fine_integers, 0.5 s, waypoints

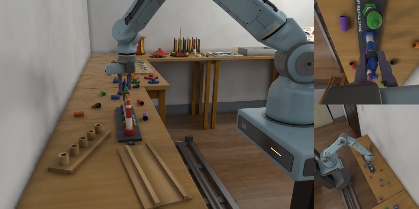R 542 -276 120, 1 0 -100, 98 22 1, 20. Base. Camera 589 703 361, -15 -94 -30, -99 16 0
54171,-27571,11967,19591,24436,94,2007,0,0,0

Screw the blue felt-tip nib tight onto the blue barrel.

54125,-27090,11964,24188,19994,5,17,4,-34,0
